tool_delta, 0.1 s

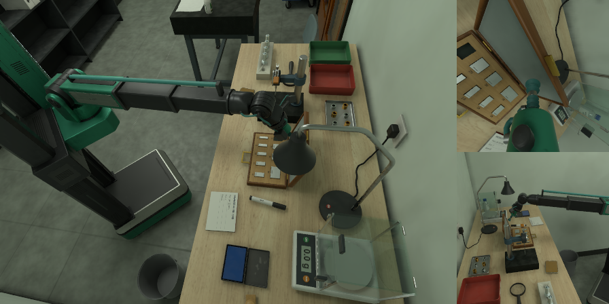R 156 703 517, 56 82 -10, 73 -55 -40, 40. Camera 867, -9 82 56, 99 10 0

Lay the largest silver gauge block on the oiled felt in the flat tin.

R479481500513497493500
